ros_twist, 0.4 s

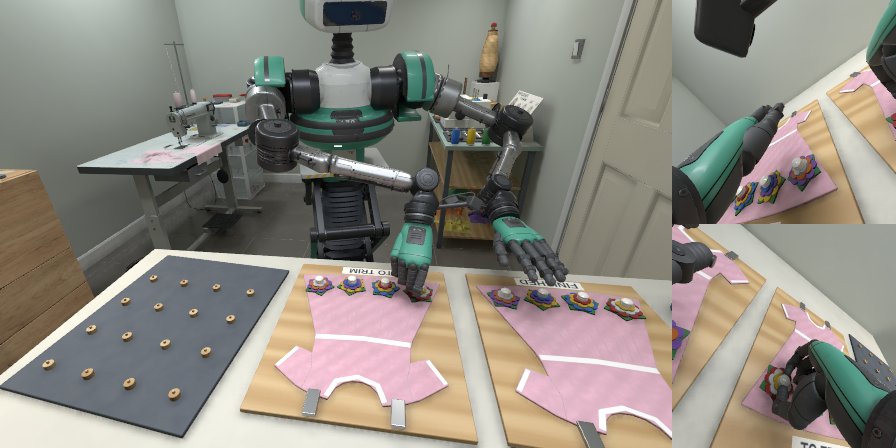R 551 73 822, 2 0 -100, 89 -45 2, 6, tips 17 31 106, 18 61 108, 7 43 71, -10 40 63, -22 39 57. L 597 244 852, 48 -9 -87, -86 12 -49, 30, tips 55 -104 74, 27 -143 97, 4 -154 102, -18 -145 97, -39 -120 89. Base. Camera 1083 -152 1264, -89 10 -45, 13 99 -3

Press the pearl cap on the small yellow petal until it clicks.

right_twist: {linear: {x: 0.001, y: 0.000, z: 0.007}, angular: {x: 0.00, y: 0.00, z: 0.00}}
right_gripper: {position: 0.005}
right_thumb: {thumb_x: 0.000, thumb_y: 0.000, thumb_z: 0.000}
right_index: {index_x: 0.000, index_y: 0.000, index_z: 0.000}
right_middle: {middle_x: 0.000, middle_y: 0.000, middle_z: 0.000}
right_ring: {ring_x: 0.000, ring_y: 0.000, ring_z: 0.000}
right_little: {little_x: 0.000, little_y: 0.000, little_z: 0.000}
left_twist: {linear: {x: 0.000, y: 0.000, z: 0.000}, angular: {x: 0.00, y: 0.00, z: 0.00}}
left_gripper: {position: 0.030}
left_thumb: {thumb_x: 0.000, thumb_y: 0.000, thumb_z: 0.000}
left_index: {index_x: 0.000, index_y: 0.000, index_z: 0.000}
left_middle: {middle_x: 0.000, middle_y: 0.000, middle_z: 0.000}
left_ring: {ring_x: 0.000, ring_y: 0.000, ring_z: 0.000}
left_little: {little_x: -0.001, little_y: -0.007, little_z: -0.007}
cmd_vel: {linear: {x: 0.000, y: 0.000}, angular: {z: 0.000}}
